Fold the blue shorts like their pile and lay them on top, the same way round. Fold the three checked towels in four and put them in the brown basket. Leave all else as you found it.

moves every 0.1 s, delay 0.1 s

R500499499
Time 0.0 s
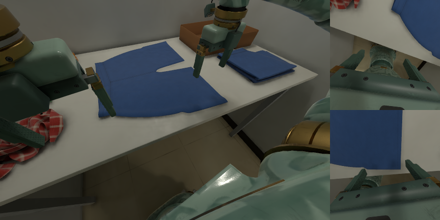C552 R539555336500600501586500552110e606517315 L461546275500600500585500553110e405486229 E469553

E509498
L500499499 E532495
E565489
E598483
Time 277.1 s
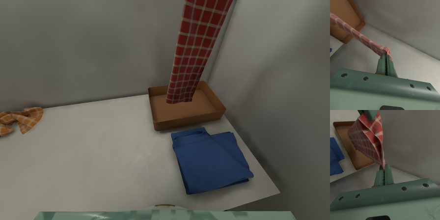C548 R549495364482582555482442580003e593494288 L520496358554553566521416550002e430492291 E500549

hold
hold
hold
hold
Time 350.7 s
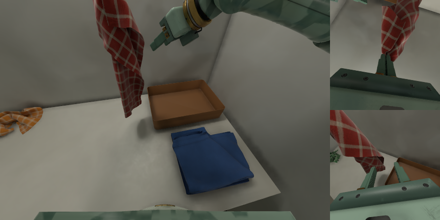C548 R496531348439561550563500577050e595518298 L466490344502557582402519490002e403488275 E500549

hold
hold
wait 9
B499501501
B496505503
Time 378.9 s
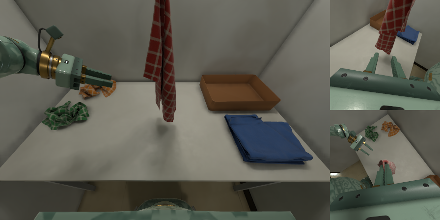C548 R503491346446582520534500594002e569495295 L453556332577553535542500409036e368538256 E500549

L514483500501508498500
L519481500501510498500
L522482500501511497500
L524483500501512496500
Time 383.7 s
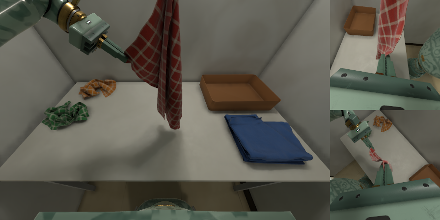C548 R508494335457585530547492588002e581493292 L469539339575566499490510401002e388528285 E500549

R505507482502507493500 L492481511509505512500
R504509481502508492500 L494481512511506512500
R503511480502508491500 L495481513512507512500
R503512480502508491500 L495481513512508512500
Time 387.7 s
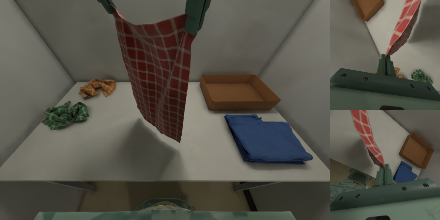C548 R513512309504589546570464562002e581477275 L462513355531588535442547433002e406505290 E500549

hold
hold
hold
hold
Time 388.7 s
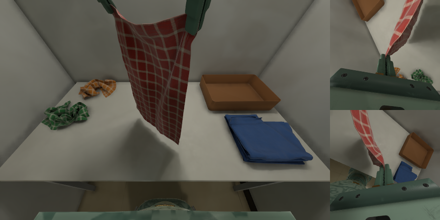C548 R513512309504589546570464562002e581477275 L462513355531588535442547433002e406505290 E500549

R500514499 L500515500
R500518500 L500518501
R501518501 L500517501
R503517502 L502517502501501500500
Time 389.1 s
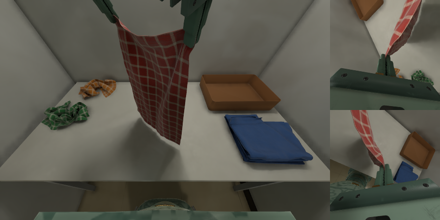C548 R513518310504589546569464562002e582479277 L462519355531588535442547433002e404508290 E500549

R505517504501500499500 L505517504
R508517507500501498500 L508517508501500499500
R510517510500501498500 L510517511502500499500
R512517512500501497500 L511517513502500498500
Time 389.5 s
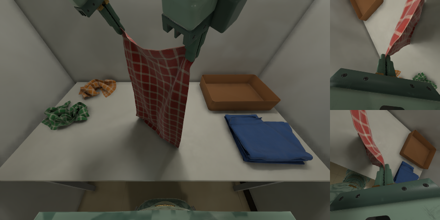C548 R516526312506588546569463562002e583482280 L464527358532588536442548434002e403513292 E500549

R513517513500500497500 L513517513502500498500
R514518514501500497500e508515511 L514518514503500498500
R514519515501501497500e508516512 L514519515503500498500
R515520515501501497500 L514520516503500497500
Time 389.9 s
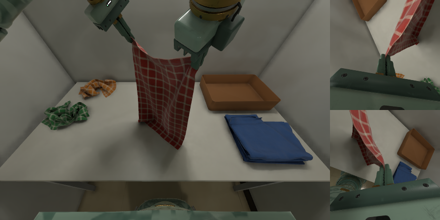C548 R521534319510588547568460561002e587487284 L469535364534586539443552436002e406518295 E500549

R515521515501501497500 L514520516503500497500
R515521515501500497500 L514521515504500497500
R515521516501500497500 L515522516504500497500
R515522516501501497500 L516522517504500497500
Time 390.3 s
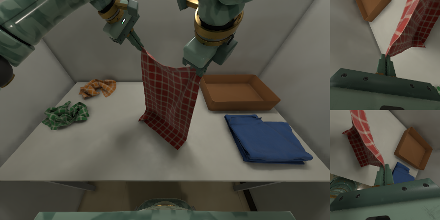C548 R527543326514587547567456560002e590494288 L475544371537582542445557438002e409525299 E500549

R516523516501501497500 L516522517503500497500
R516523516501501497500 L515522516504500497500
R515522516502501497500 L515522516504500497500
R515521515502500497500 L515522516503500497500
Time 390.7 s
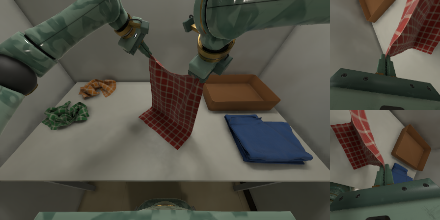C548 R534553333519586548566453559002e594501292 L482554379541579546448562441002e414533302 E500549

R514520515502500497500 L514521516503500497500
R514521515502501497500 L514520515503499497500
R514520514502501497500 L513519514503499498500
R513519513502500497500 L512519513503500498500
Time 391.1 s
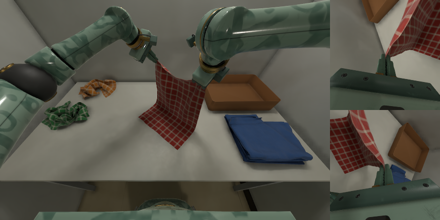C548 R540562340523584550564448557002e597509294 L488563386543575549450566443002e420539304 E500549

R512518513502500497500e504519505 L512518513503500498500
R511517512502501497500 L512517512503500498500
R511516511502501497500 L511516512502500498500
R510515510502500497500 L510515511502500498500
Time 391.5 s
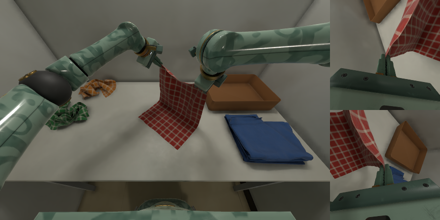C548 R545570346527581551562444555002e598516296 L493571391545573552452569446002e426544305 E500549

R509514510501500497500 L510513510502500498500
R509513510501500498500 L509513509502500498500
R509513509502500498500 L508513509502499498500
R509513508502501498500 L509512509502499498500
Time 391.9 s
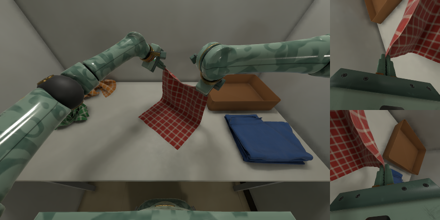C548 R549576350530579553560441554002e599521297 L497578396547570553454571447002e432548306 E500549

R508512507501501498500 L508511508502500499500
R504506505501500498500 L505507505
hold
R500499499
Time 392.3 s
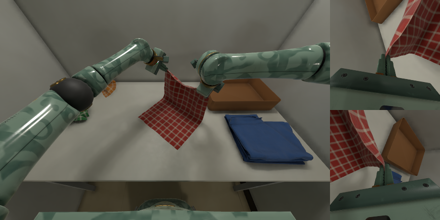C548 R552581353533578554559439553002e600525297 L500582399548569554454573449002e438550306 E500549

hold
hold
hold
hold
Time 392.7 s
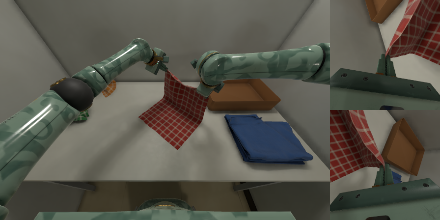C548 R552581353533578554559439553002e600525297 L500582399548569555454573449002e438550306 E500549

hold
hold
hold
hold
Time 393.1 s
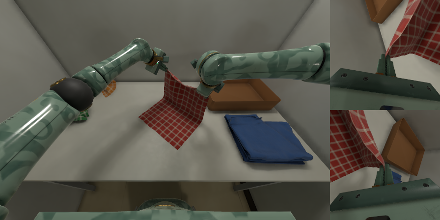C548 R552580353533578554559439553002e600525297 L500582399548569555454573449002e438550306 E500549

hold
hold
hold
hold
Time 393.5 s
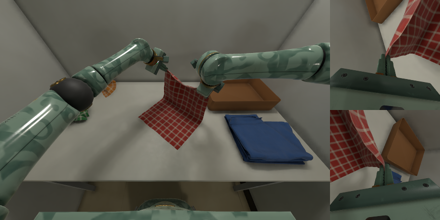C548 R552580353533578554559439553002e600525297 L500582399548569555454573449002e438550306 E500549

hold
hold
hold
R496505495 L496504495
R492510490500500501500 L492509490e481504499
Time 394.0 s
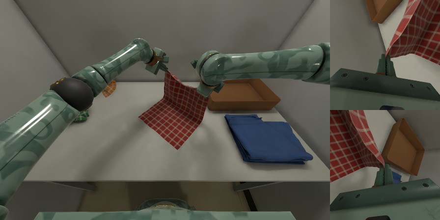C548 R552580353533578554559439553002e600525297 L500582399548569555454573449002e438550306 E500549

R489513488 L489513488499500501500e479506497
R489514487499500500500 L489514487498500501500
R489516486 L489516486498500501500
R488517485499499501500 L487517486498500501500
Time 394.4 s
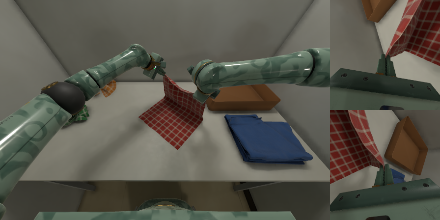C548 R548586349532578553559439553002e598526299 L496587395547570554454572448002e430553305 E500549

R486519483499499501500 L486519484498500502500
R485520482499500500500 L485520483498500502500
R484522482498500500500 L484522482498500502500
R484523482 L484523483497500502500
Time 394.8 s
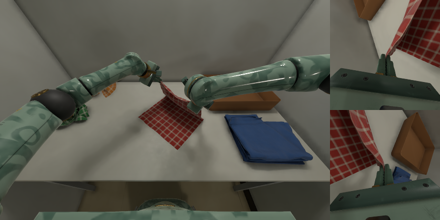C548 R542594342531579553559440554002e593529302 L490595388545572552452569446002e421557302 E500549

R484523481499500500500 L485524482497500502500
R484523481499500500500 L485523482497501502500
R484522482 L484523482497500503500
R485521483498500501500 L484522483497500503500
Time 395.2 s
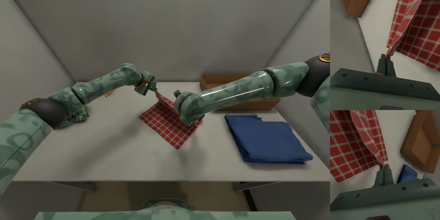C548 R535604334531580551559442556002e585534305 L484605380543576549450565443002e413562298 E500549

R486520483 L486520484498500502500
R487519484499499501500 L487519485498500502500
R488517486499499501500 L488517487497500502500
R489515488 L490516488497500502500
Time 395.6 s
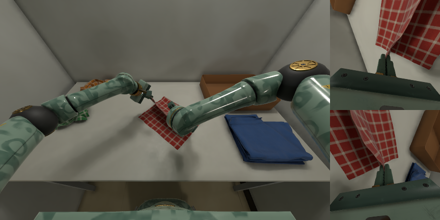C548 R530614327530581550559443557002e578539307 L477614374540579547448562441002e407565294 E500549

R491514489 L491515489498500502500
R492512490500500501500 L492512490499500502500
R495507493 L494507493
R498502497
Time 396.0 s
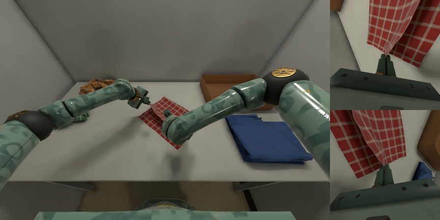C548 R525620323529582549560444558002e573543308 L473621369538581544447558439002e404567291 E500549

hold
hold
hold
R503490502 L501490501
R505480504500500499500 L502480502
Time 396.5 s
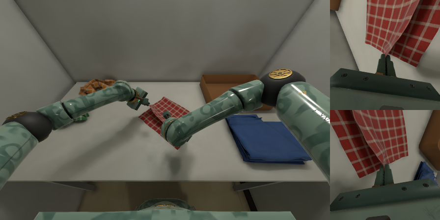C548 R525620322529582549560445558002e572544308 L473622368538582544446558439002e404567291 E500549

R506476505 L502476502500501499500
R505478505e508487498 L502477501e497487504
R504479505 L502478501501500499500
R505480504 L502479501
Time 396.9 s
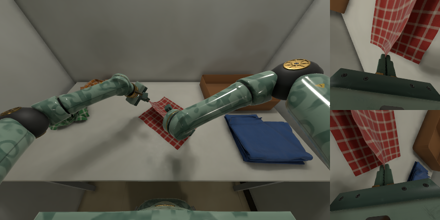C548 R527612324529582549560444558002e576537308 L474613369539581544447559439002e403563292 E500549

R505481504501500499500 L501481501
R504483504 L501482501
R503485503 L501485500501501499500
R502487502 L501487500
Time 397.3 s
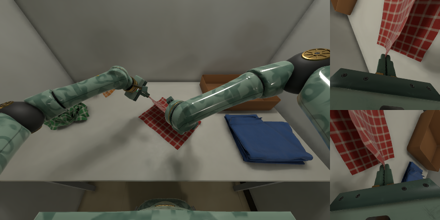C548 R529604326530582549560444557002e579532307 L474605370539581544447559439002e402559293 E500549

R502491501500500499500 L500491500501500499500
R501495500 L500495500
R499502499 L499502498
R497508497 L498508496
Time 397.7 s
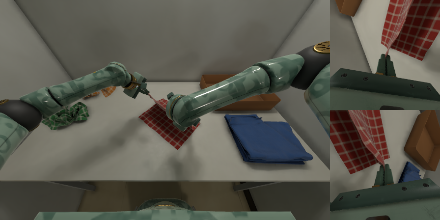C548 R529600327530582549559443558002e579529306 L474601370540579545448561440002e402558293 E500549

R496516494 L495516494499500501500
R494521492 L493521493
R492525491500500501500 L492525492499500501500
R491527490 L492527491499500501500
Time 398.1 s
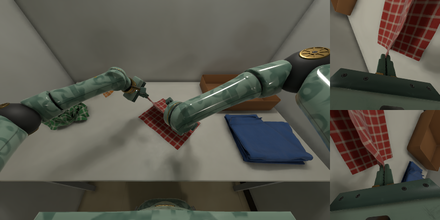C548 R528606325531582549559443557002e576533307 L473607368540580545447560440002e400561292 E500549

R492527489e489523502 L492526490499500502500
R492524489 L492524490499500501500
R492521490499500500500 L492522491499500501500
R492518491 L493519492
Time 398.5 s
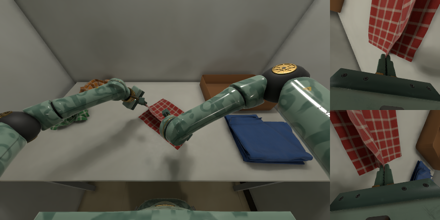C548 R524618321530582549560444557002e571542308 L469618364538582543446558439002e398565288 E500549

R493515492 L493516492
R494514492 L493514491
R494513491 L493513492
R493512492 L494512493
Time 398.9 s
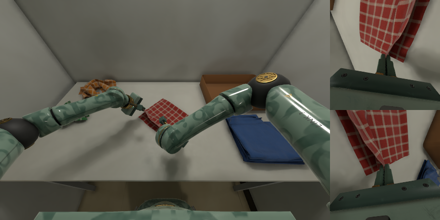C548 R521625317530582548560444558002e566547308 L466626361538582543446557439002e396569285 E500549

R494512493 L494511493
R495511493 L494511493
R495510493500500499500 L494511493
R495509494501500498500 L495509494
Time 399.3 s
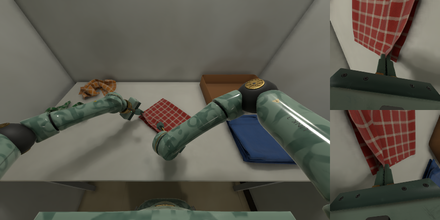C548 R519630314530582548560444558002e562551308 L464631358538582543446557439002e394571282 E500549

R497505496 L498505496
R499502498
hold
hold
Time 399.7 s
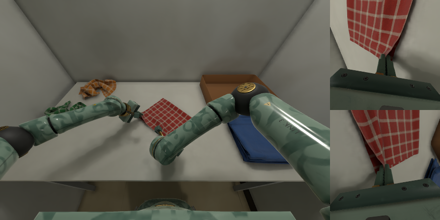C548 R517633313532581549559443557002e559553307 L462634356538582543446557439002e393572281 E500549

hold
hold
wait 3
R499499497499500498500 L499500499500500499500
R497500494499500496500 L498501498501500499500
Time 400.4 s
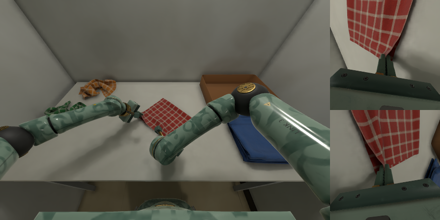C548 R517633313532581549558443558002e559553307 L462634356538582543446557439002e393572281 E500549

R496500493499500496500 L498501497502500498500
R496500493500500496500 L498501497
R498500496500500497500
R499500498
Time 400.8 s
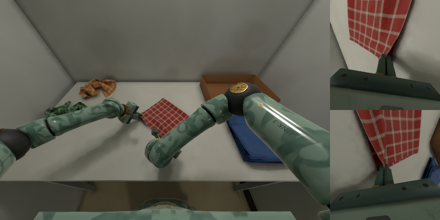C548 R516633310536580548555440558002e554553307 L461634355540580544447560440002e392572279 E500549

hold
hold
hold
hold
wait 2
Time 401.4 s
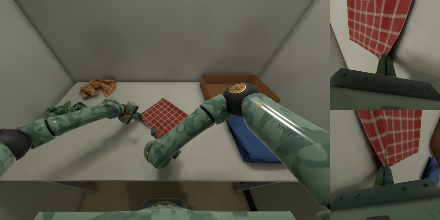C548 R516633310537580548555440558002e553553307 L461634355540580544447560440002e392572279 E500549

R500500500500500500514 L501499499500499500514
hold
hold
hold
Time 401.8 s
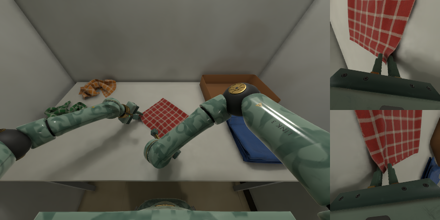C548 R516633310537580548555440558016e553553307 L462634355539580545448560439016e392572279 E500549

R497498495 L496498496
R491495489 L490494490501500500500
R489491486500499501500 L489489486500499500503
R493487488499498503503 L493486487499497501500
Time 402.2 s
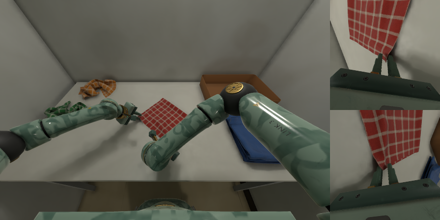C548 R513632307537580548555440558016e550552307 L459633352539580545448560440016e390572277 E500549

R498483492497497504506e510491503 L498481489497495503504
R501479495496496505500e518489504 L500477490495493504500
R501478497495494505509e521488503 L500477490494492504500
R501480498495492504500e523490502 L500480490494491504500
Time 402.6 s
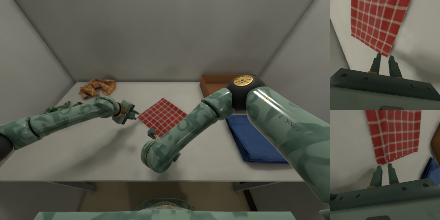C548 R512624304529584546555446564025e553548308 L458624348532584544451555432023e386568276 E500549

R503484500495490504500 L502483489494489503504
R506487503495488503500 L506487488494488501500
R510489507495486502500 L510488488494487500500
R513490510495485502500 L513489488494486500500
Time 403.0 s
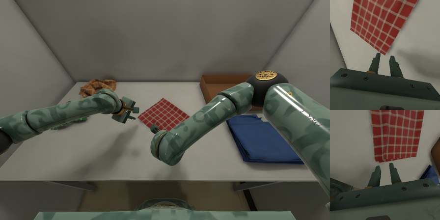C548 R514618305517589543546454576025e565545308 L460618343523588541462547421027e387564279 E500549

R518490512495484503504 L516490487493485500500
R522490515495483503500 L520490487493484500500
R524491518495482503500 L524491486493484500503
R525492520494482502500 L526492486493483500500
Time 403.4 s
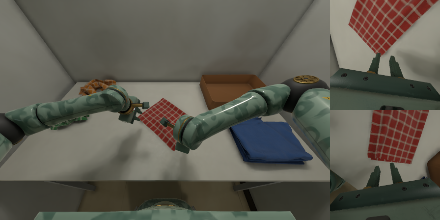C548 R522614311504592538528463588029e585546305 L467613338515592537481539410027e393562285 E500549

R526493521494482502500 L528493486492483500500
R525495521494482503500 L528494486492483500500
R523497520494481503503 L528496485493483500500
R520498519495481502500 L527498485494483499500
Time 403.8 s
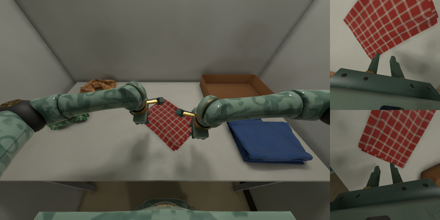C548 R533611320492596528505472596029e605547295 L479611332506595530505529405030e405560295 E500549

R517499518495481501500 L526500484494483499503
R514501518496481499500 L525501485494483498500
R513502517496482498500 L526502485495484497500
R512503516497483498500 L525503486496485497500
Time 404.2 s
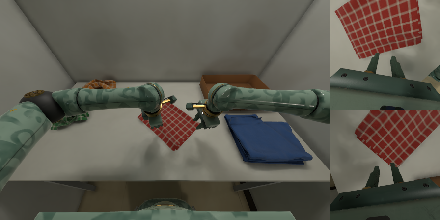C548 R540611328485597518478479595032e613547289 L491611326502597523529521407033e417557301 E500549

R511504516497483498500 L524504486497485498500
R510505516497484498500 L524505486497486498500
R509506515497485498500 L523506487496487498500
R508506514497486498500 L521507488496487497500
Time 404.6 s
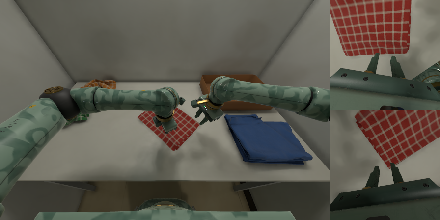C548 R544613335485598509455485588032e612548290 L501613321501598518549515414033e428556304 E500549

R508507514497487498500 L521507488497488497500
R507507513498487499500 L520507489498489498500
R506507513498488499500 L519507490498490498500
R505507512498489499500 L519507490497490498500
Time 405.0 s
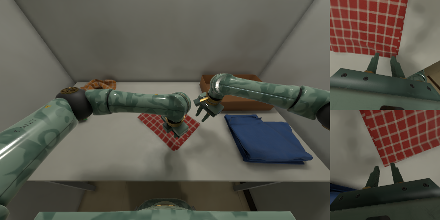C548 R548617341486599501438490578032e609550292 L510616316501599514564510424033e437557305 E500549

R504507512498489498503 L518508490497490498500
R504508512498490498500 L518508490498491498500
R503506509499492499500 L514506492499493499500
L506503496
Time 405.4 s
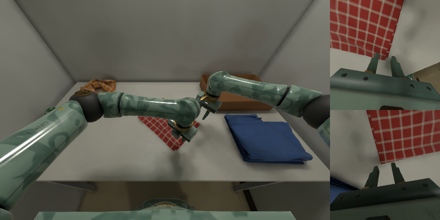C548 R549620346489599496427495568035e604552295 L518620312502599511574506434033e444559304 E500549

hold
hold
L500499500
hold
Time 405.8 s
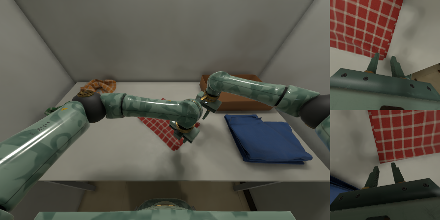C548 R549620346489599496425495566035e603553296 L519621312502599511576506435033e446559304 E500549

hold
hold
R500503498500500500497 L501503501
R500506496 L502507502499500500500
R500508494500500499500 L502509502
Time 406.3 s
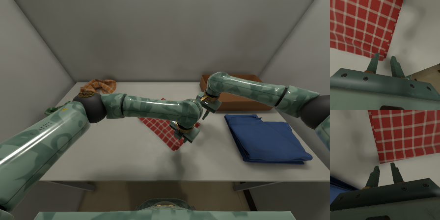C548 R549621346489599496425495566032e603553296 L519621312502599511576506435033e446559304 E500549

R500509494501500499500 L502509502
R500510494 L502510502
R500511494501500499497 L502511502
R500512495 L502512502499500500500
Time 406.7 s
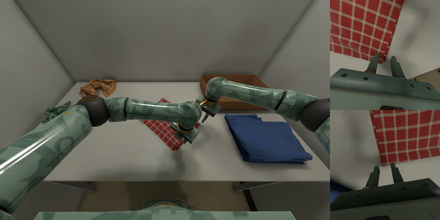C548 R549625344490599497425495566029e604555295 L520626313502600510575505435033e447562303 E500549

R500514495501500499500 L501513502
R499514496 L501514501
R499514497501500499500 L501514500500500501500
R500515498501500499500 L500514500499500501500
